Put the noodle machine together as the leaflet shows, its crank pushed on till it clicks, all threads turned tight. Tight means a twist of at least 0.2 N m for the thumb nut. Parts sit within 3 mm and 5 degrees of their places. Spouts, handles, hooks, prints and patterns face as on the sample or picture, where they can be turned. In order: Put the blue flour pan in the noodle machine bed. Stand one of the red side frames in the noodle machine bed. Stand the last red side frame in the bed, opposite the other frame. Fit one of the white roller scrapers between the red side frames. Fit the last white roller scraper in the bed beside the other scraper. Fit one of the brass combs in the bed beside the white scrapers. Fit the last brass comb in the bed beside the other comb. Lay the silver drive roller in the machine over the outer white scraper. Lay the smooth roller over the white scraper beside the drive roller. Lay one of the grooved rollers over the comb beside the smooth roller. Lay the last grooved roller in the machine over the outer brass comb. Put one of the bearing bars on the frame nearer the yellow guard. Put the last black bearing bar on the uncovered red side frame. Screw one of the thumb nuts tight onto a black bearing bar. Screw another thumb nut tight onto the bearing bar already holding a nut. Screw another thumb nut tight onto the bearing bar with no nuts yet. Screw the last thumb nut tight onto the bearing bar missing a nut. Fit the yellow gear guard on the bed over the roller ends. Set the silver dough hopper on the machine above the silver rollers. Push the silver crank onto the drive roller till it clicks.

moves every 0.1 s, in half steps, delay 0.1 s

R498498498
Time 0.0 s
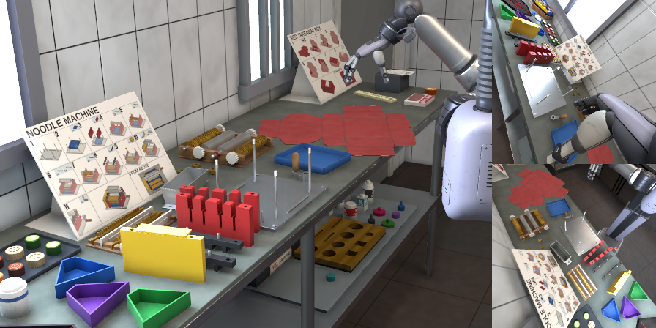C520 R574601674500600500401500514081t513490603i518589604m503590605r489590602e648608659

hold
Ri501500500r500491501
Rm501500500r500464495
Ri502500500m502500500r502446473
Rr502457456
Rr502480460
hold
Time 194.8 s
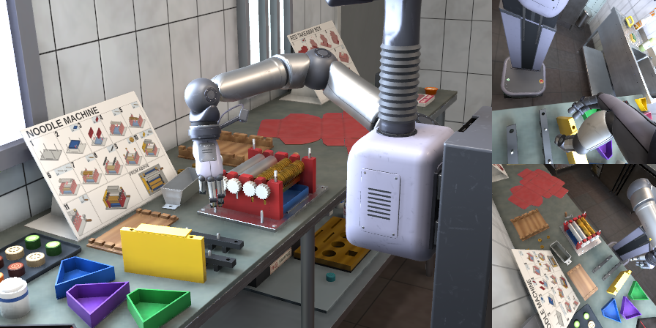C520 R479631566497593536510536407039t513514604i520565605m506565605r492533555e536579612

hold
R495508513496506500500t499503500i500496500m500497500
R489516529492514499500t499505500i500494500m500495500
R482530554484524500500
R478540573478532500500t501510498i499495499m499496499
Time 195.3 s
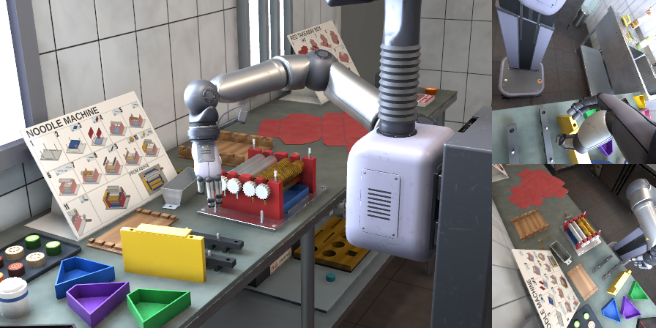C520 R478632568498594533507533406032t512517605i520561606m506561605r492533555e536580613

R475548585474538501500t500502500i499500500m500499500
R471550590474540503500i500501500
R471554588474542505500
R473558585475542507500t500498500
R476562577475540509500t500499500
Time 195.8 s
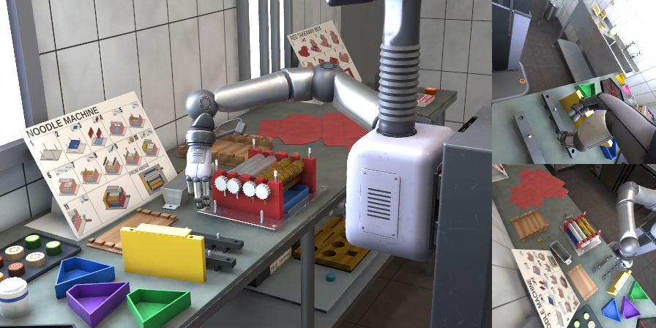C520 R472642584504599516481516403028t513520604i520560605m506560605r492533555e542588621

R481566568477538509500e531560529
R487562550481532508500
R491554531487524505500
R496534515492516505500
R498518504
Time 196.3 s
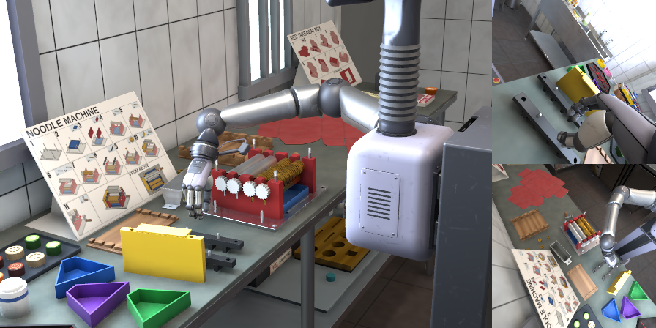C520 R469654595501600501459501409029t512519604i520560605m506560605r492533555e547599626

hold
R502502496500500500500
hold
hold
R500520496
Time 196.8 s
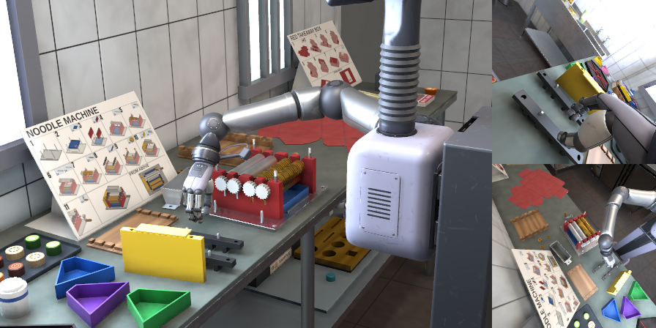C520 R469656596500600500457500410029t512519604i520560605m506560605r492533555e548600626

R500540496
R500556496
R500558496
R500554496
R500546498
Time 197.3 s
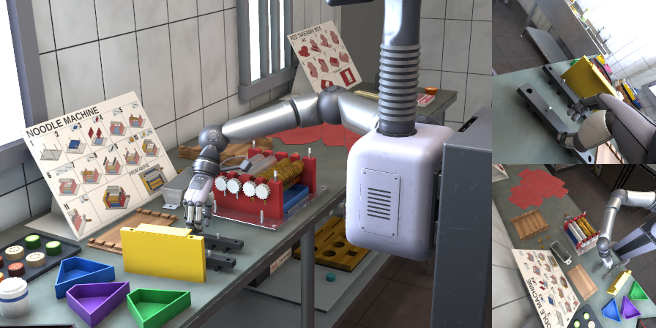C520 R468666595500600500457500410029t512519604i520560605m506560605r492533555e547604626

R502532498
hold
hold
hold
hold
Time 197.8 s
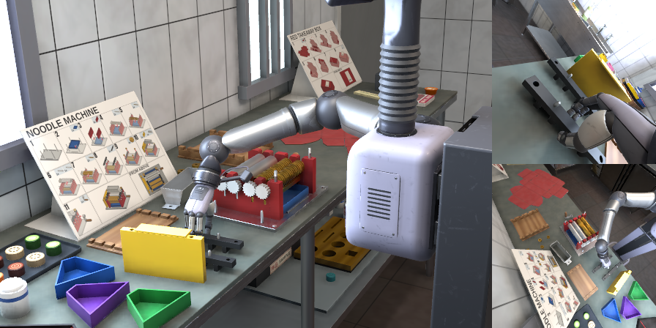C520 R469670595500600500457500410029t512519604i520560605m506560605r492533555e547606626

R500498498t500504500i500496500m500496500
Rt500505500i500495500m500495500
Ri500495500
Rt500504500i500495500m500495500
Rt500504500i500495500m500495500
Rt500501500i500495500m500495500
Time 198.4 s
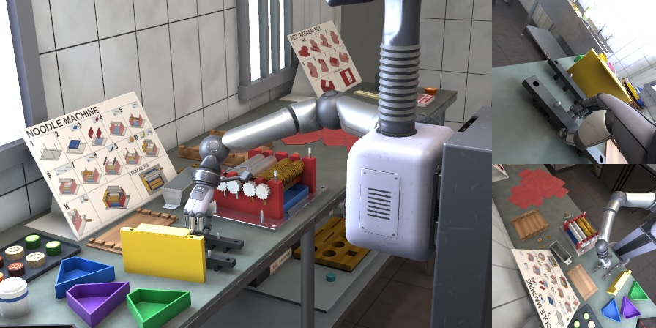C520 R468670596500600500457500410018t513524604i520554606m506554605r492533555e546606626

Rt500504499i499498499m499499499
Rt501512496i499496498m499496498r500501498
Rt502520493i498493497m499493496r500500497
Rt502520493i499491497
Ri499490497m500491496r500500498
Rr500500498
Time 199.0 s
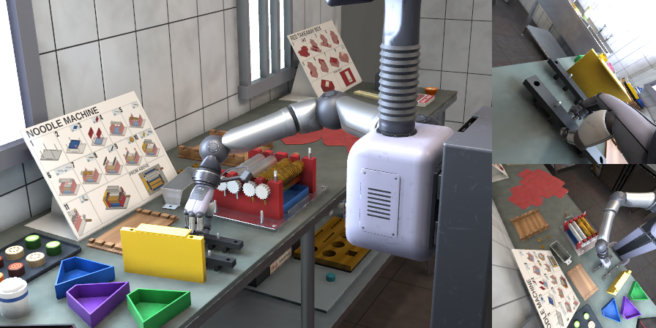C520 R468670596500600500457500410015t513526604i520553605m505553605r492534552e546606626

Rr500500498
Rr500500498
hold
Rr500501498
hold
R500488496
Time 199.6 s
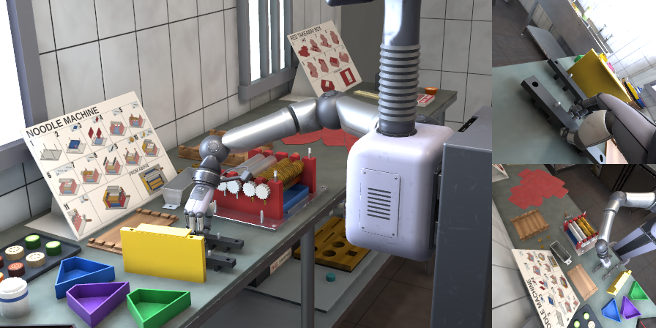C520 R468670596500600500457500410015t513526604i520552605m506553605r492534549e546606626

R500470496
R500442498r500501499
R500416498e508468503
R500390498500502500500e512456503
R502374498e516452502
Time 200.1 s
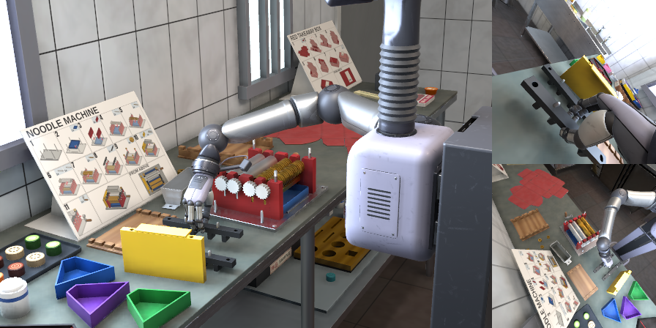C520 R468661596500600500457500410015t513526604i520552605m506553605r492536547e547603626

R506366503500504500500
R514364517500504500500
R527378541500506500500
R543400568500506500500
R558432590500506500500
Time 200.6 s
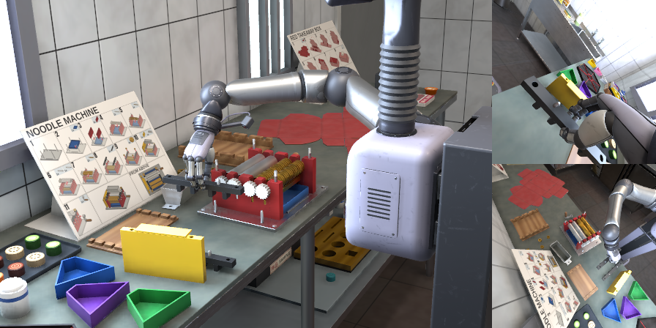C520 R471636599500600500454500411015t512526604i520552605m506553605r492536547e552593627

R568460607500506500500
R571480615e564512519
R573494617500506498500
R573504615
R570514611502506498500
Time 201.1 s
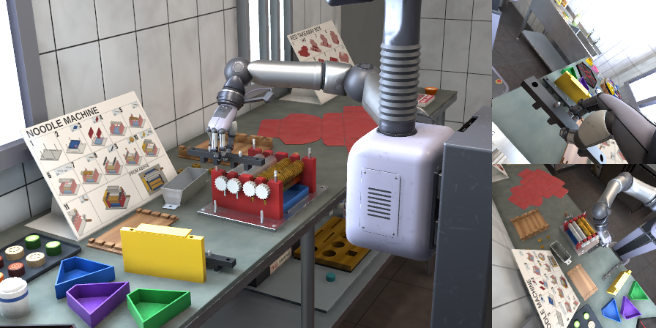C520 R484629621500600499451499413015t512526604i520552605m506553605r492536547e564592630

R560524594
R543532568502504500500
R526532539
R512520517500502500500
hold
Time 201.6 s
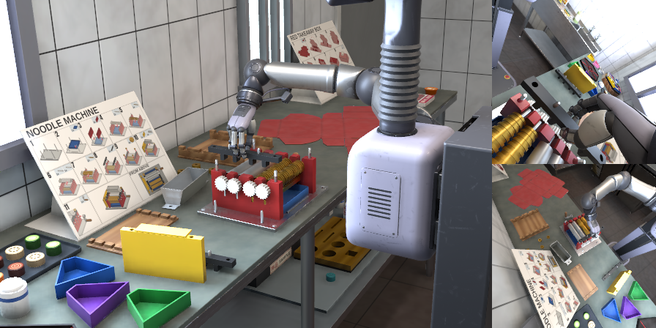C520 R494635637500600500449500414015t512526604i520552605m506553605r492536547e571595632

hold
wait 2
R500506498500502500500
R500512498498504502500
R500518498498506502500
R500520498
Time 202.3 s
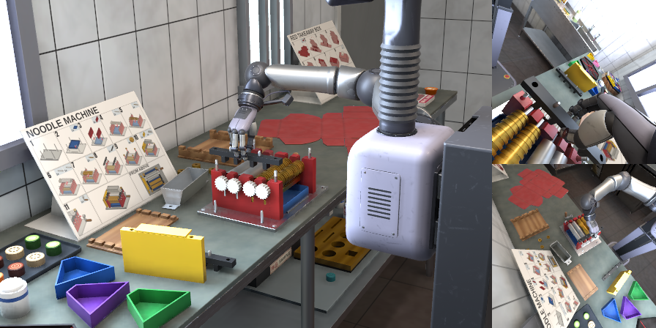C520 R494636638500600499447499415015t512526604i520552605m506553605r492536547e572595632

hold
hold
hold
hold
R502504498
R502512496
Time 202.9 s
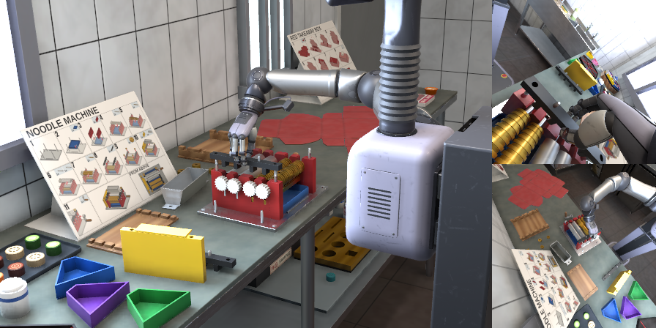C520 R494639638499600499446498416015t512526604i520552605m506553605r492536547e572596632

R502516496
R500516496
R500510498
hold
hold
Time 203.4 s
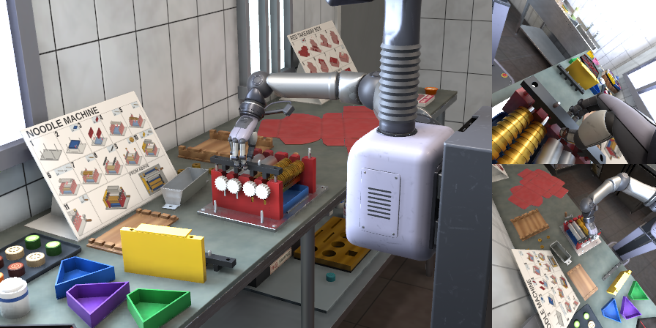C520 R494642638499600499446498416015t512526604i520552605m506553605r492536547e573597633

hold
R502504498
R502512498
R502518498t503519494i498490497r500501499
R500518496
R500518496
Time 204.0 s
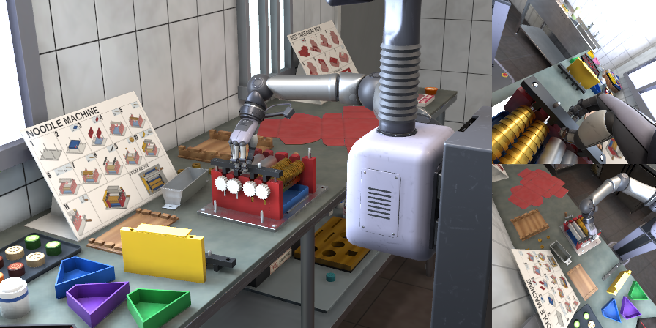C520 R494644638499600499446498416015t512526604i520552605m506553605r492536547e573598633

R500516496
R500512498
hold
hold
hold
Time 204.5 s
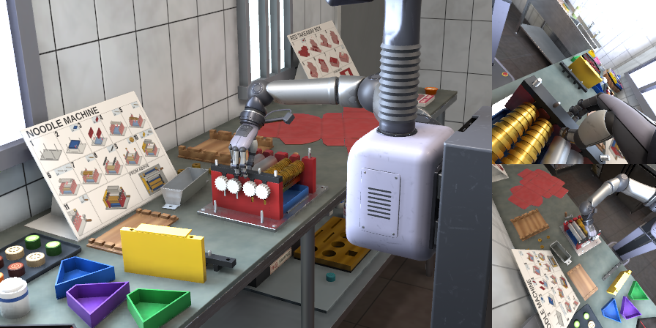C520 R494647638499600499446498416015t513526604i520552605m506553605r492537546e573599633

Rt501510497i499495498m499495498
Rt500499500i500499500m500499500
Rt500498500i500502500m500502500
Rt500498500i500503500m500503500
Rt500497500i500504500m500504500
Rt500496500i500505500m500504500r500499502
Rt500497500r500499504
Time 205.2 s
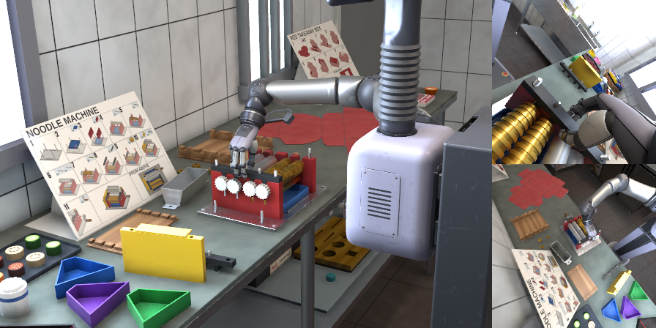C520 R494647638499600499446498416022t512522604i520556605m506557605r492537547e573599633

Rr500499504
Rr500499505
Rr500499504
R500488498r500499504
R502468496e502496500
